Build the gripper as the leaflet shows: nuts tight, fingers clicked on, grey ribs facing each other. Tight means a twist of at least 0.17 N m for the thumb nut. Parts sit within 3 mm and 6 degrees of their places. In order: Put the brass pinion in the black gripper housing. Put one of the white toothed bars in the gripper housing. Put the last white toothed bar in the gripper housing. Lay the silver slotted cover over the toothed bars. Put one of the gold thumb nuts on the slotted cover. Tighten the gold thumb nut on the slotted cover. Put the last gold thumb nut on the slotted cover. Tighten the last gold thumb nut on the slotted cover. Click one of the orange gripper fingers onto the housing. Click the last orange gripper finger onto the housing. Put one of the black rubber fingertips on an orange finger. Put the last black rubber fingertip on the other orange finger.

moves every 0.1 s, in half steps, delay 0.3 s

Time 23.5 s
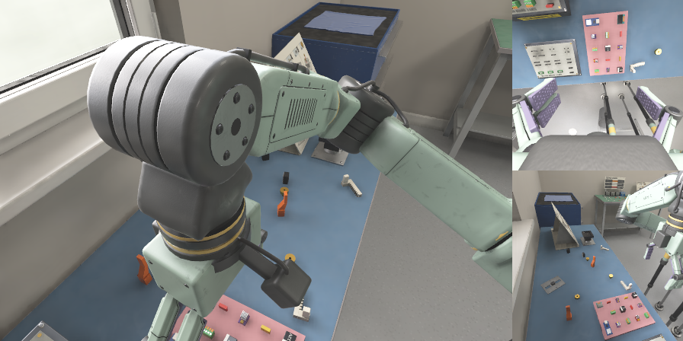C541 R490583287500600500553500585120e537562353

hold
B501498500
B504492500
B508483500
B512474500
B515468500
B518463500
B519461500
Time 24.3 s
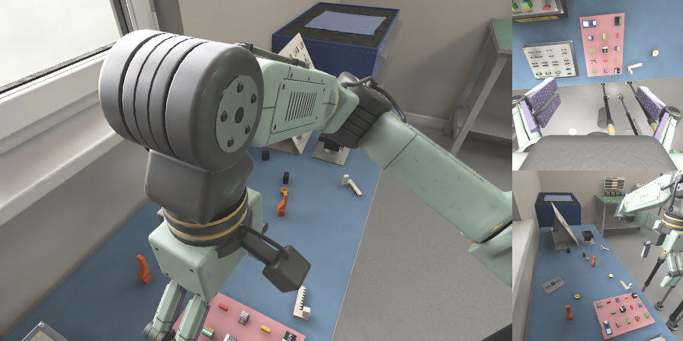C541 R491583293500600500553500585120e537562360

B519461500
B518462501
B515466501
B513472500
B509480500
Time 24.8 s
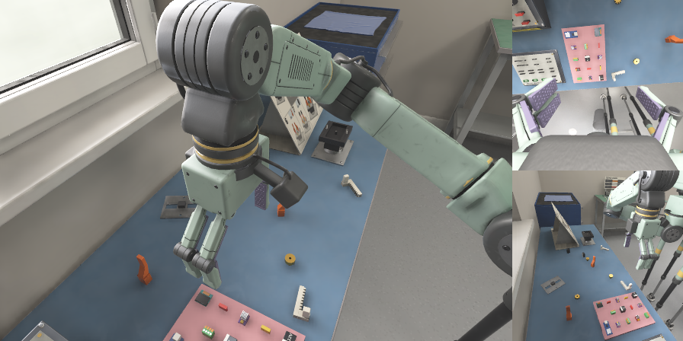C541 R493583315500600500553500585120e539562381

B506489500
hold
hold
hold
hold
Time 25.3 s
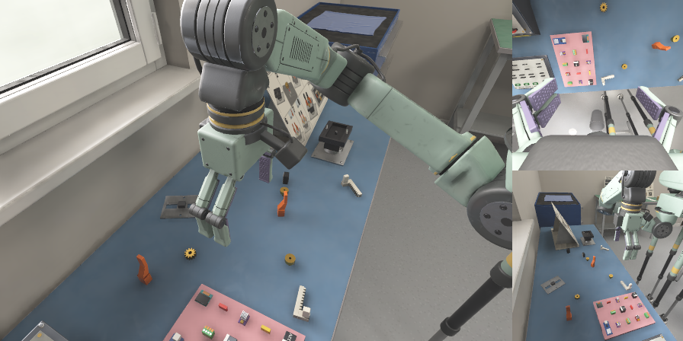C541 R494583325500600500553500585120e541562391

hold
hold
hold
R485526511500500500460e513492510
R469552524500502500460e527480518
R455580538500504500460e526494521
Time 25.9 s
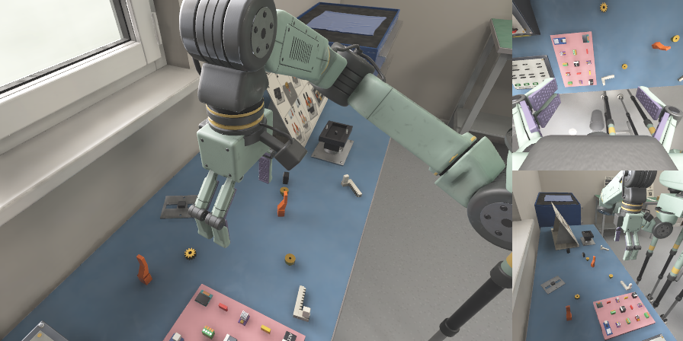C541 R494583325500600500553500585120e540562391

R447592541500504500460e517506518
R441600545500506500460e511514515
R440600547499506502460e503528514
R442600548499506502460e495546513
R442604548499506502466e486556507
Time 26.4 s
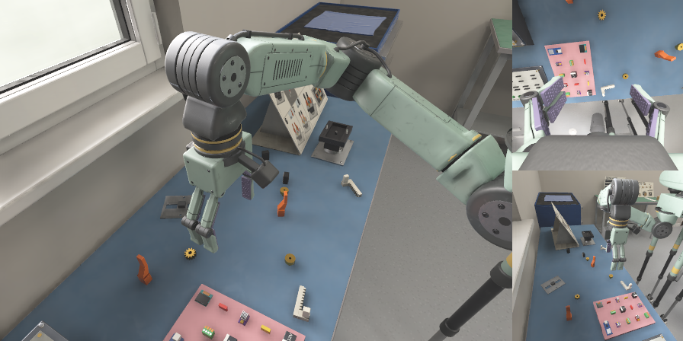C541 R484600332501600500554499584096e545562395

R441604545499506502500e484554502
R441604545499506502500e485554500
R443602546501506503500e481552494
R447598541501504503500
R457584532e483558493
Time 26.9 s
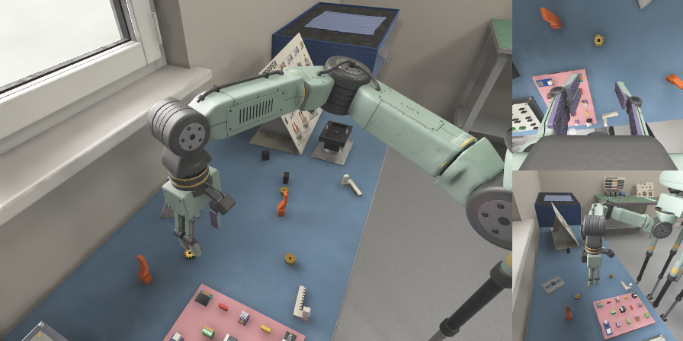C541 R469626344501600500559500581050e542575396

R471560523501502503500
R485532511
hold
hold
R501500498
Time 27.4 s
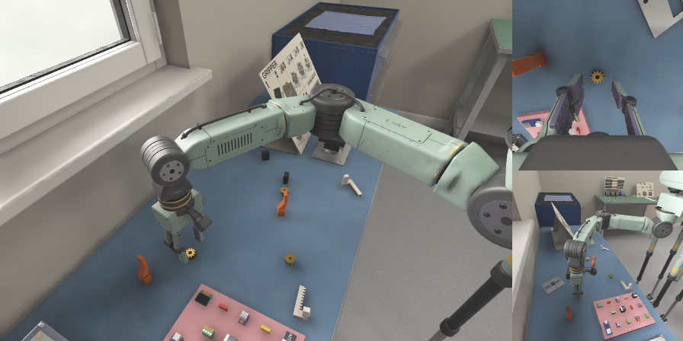C541 R459647353500600500561500579048e538586395

hold
hold
hold
hold
hold
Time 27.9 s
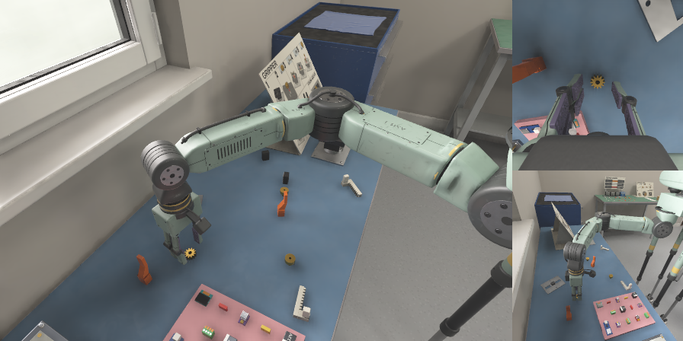C541 R458647353500600500561500579048e538586395

R500510500498500499500
R499522502498500499489
R499528502
R499524502
R500516500
R500510500
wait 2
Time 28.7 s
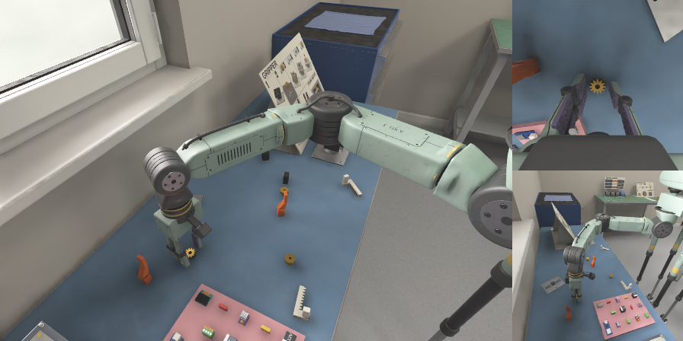C541 R458653353500600500561500579037e538589395

R498500499500500500463
hold
hold
hold
hold
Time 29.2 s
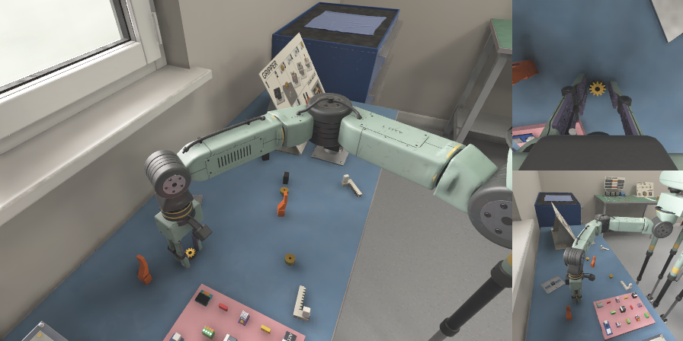C541 R458654353500600500561500579033e538590395

hold
hold
hold
hold
hold
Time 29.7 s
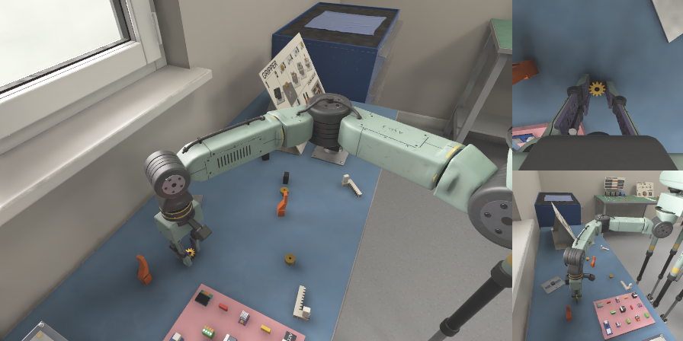C541 R458654353500600500561500579025e538590395

R505484504
R511468509500498500500
R526462526
R547468545e548478541
R568470571501498498500e574480558
R582470585501496498500e590482565
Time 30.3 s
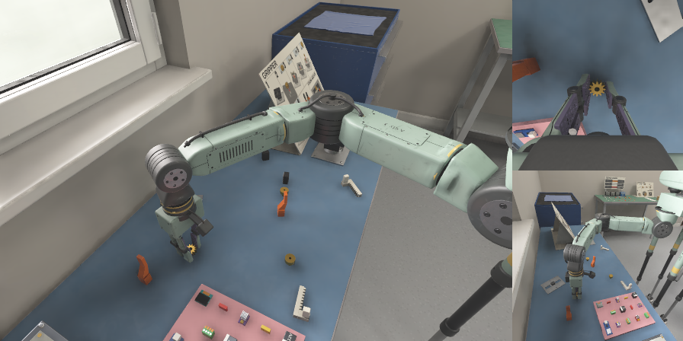C541 R461649355500600500561500580025e541588397

R591472591499494497500e602486563
R594476594e609488557
R592478593501496498500e606494547
R594478594501494498500e611494541
R592480591e610492532
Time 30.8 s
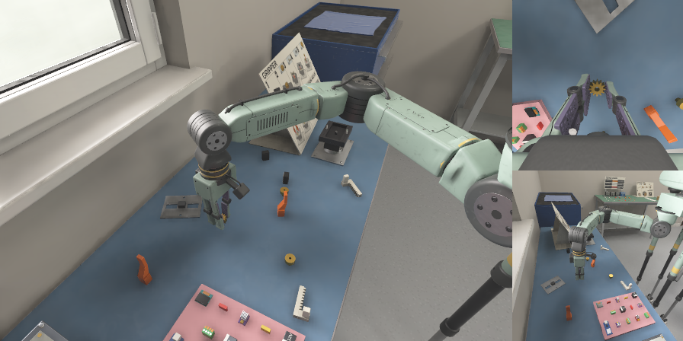C541 R481642376500600500558500581025e564583412

R595482595499494497500e615490525
R591482591499494497500e610492516
R592482591501494498500e608494509
R592484593501496498500e604500503
R593482596500494500500e605500497
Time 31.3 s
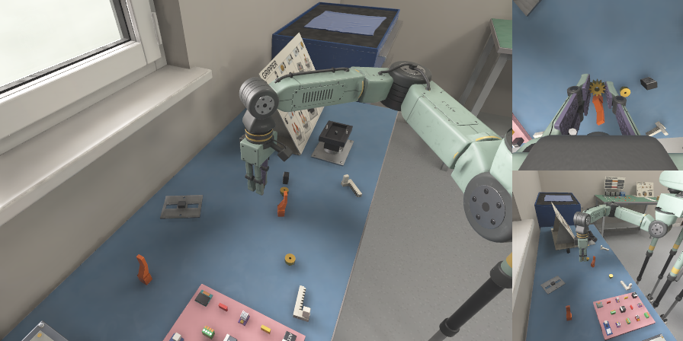C541 R505636399500600499554501584025e593582420

R592484593e592500492
R592486591501496498500e587500488
R591486591501494498500e580500485
R592486591501494498500e577498481
R594488594501496498500e568498480
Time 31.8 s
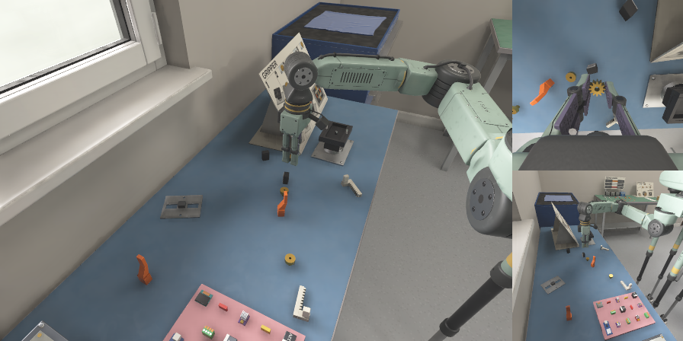C541 R529632423500600499550501586025e618582419

R591490591501496498500e558498480
R589494590500496500500e551502482
R586498587502496501500e544502483
R569506569e534502486
R548516546501498498500
